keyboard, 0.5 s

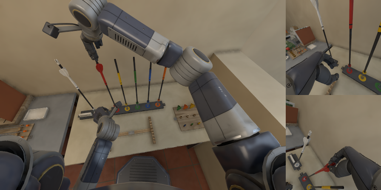R -210 282 412, -4 100 5, -56 -7 83, 0, tips 15 38 124, 24 53 126, 6 54 125, -10 43 56, -22 42 51. L -200 573 287, 12 89 45, 88 11 -46, 22, tips 16 -28 125, 24 -66 125, 7 -65 126, -10 -40 66, -21 -39 60. Base. Camera 790, 0 81 59, 100 0 0

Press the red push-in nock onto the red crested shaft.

R> f6 s1 thumb 0 -3 1 index 0 1 0
